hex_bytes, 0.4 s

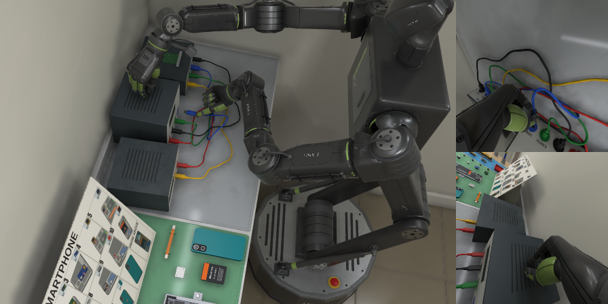R -142 1180 953, -4 100 -4, -65 -6 -76, 0, tips 15 37 124, 16 56 126, 6 43 74, -10 41 66, -21 39 59. L 21 1307 977, -83 47 -30, -11 -66 -74, 0, tips 13 -39 125, 16 -54 126, 6 -45 63, -10 -43 56, -22 -42 51. Base. Camera 1345, 7 84 54, 100 -8 0

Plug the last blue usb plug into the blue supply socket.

800800800800800800FFF8008008008008008008008008008008008008008008007F17FA8267FA7FC80CFFF7F886B83A7F679983380080080080180E812800800800800800800
